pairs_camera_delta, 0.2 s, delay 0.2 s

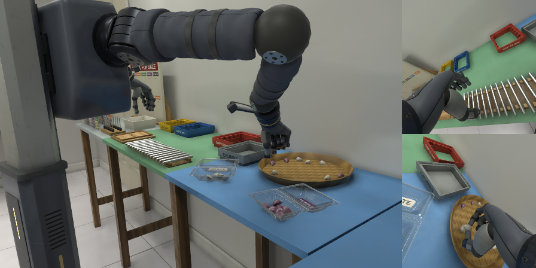R 217 74 960, 6 98 21, 51 -21 84, 5, tips 17 32 107, 18 59 107, 6 44 63, -10 42 57, -22 41 52. L -235 -103 1292, 5 98 21, -65 20 -73, 60, tips 15 -10 124, 21 -84 125, 4 -84 125, -12 -85 122, -27 -87 109. Camera 352, -5 -97 -22

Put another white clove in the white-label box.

R: position x=-45 y=+2 z=+6 rotation rx=-0.8 ry=-17.6 rz=-3.3 grip=-5 thumb thumb_x=+0 thumb_y=+3 thumb_z=-2 index index_x=+0 index_y=-4 index_z=-1 middle middle_x=+0 middle_y=+0 middle_z=+0 ring ring_x=+0 ring_y=-1 ring_z=+0 little little_x=+1 little_y=-1 little_z=+0 | L: position x=+0 y=+0 z=+0 thumb thumb_x=+0 thumb_y=+0 thumb_z=+0 index index_x=+0 index_y=+0 index_z=+0 middle middle_x=+0 middle_y=+0 middle_z=+0 ring ring_x=+0 ring_y=+0 ring_z=+0
